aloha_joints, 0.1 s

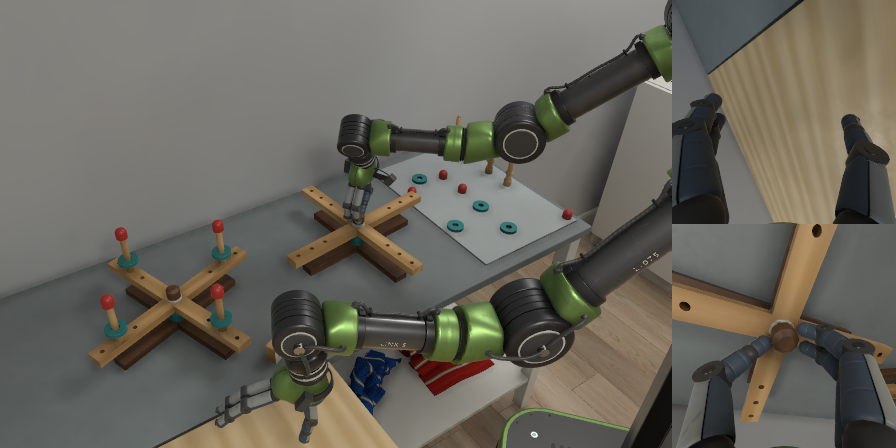R joints -7 41 47 -29 -97 -76, 692 -179 101, 2 17 -99, 15 97 17, 29, tips 0 -23 143, 12 23 146, -12 24 146. L joints 23 34 69 0 -110 0, 673 472 151, 49 20 -85, -78 -33 -53, 126, tips 0 75 145, 12 -74 147, -12 -74 147. Torso joints 673. Base. Camera 398 1017 1033, 22 -76 -62, -96 -29 1
[0.402, 0.588, 1.197, 0.000, -1.923, -0.005, 1.00, 0.000, 0.075, 0.145, 0.012, -0.074, 0.147, -0.012, -0.074, 0.147, -0.116, 0.724, 0.828, -0.506, -1.688, -1.327, 0.23, 0.000, -0.023, 0.143, 0.012, 0.023, 0.146, -0.012, 0.024, 0.146, 0.673, 0.000, 0.000, 0.000]

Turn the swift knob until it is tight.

[0.402, 0.588, 1.197, 0.000, -1.923, -0.005, 1.00, 0.000, 0.075, 0.145, 0.012, -0.074, 0.147, -0.012, -0.074, 0.147, -0.119, 0.630, 0.993, -0.496, -1.397, -1.974, 0.22, 0.000, -0.023, 0.144, 0.012, 0.023, 0.146, -0.012, 0.024, 0.146, 0.673, 0.000, 0.000, 0.000]
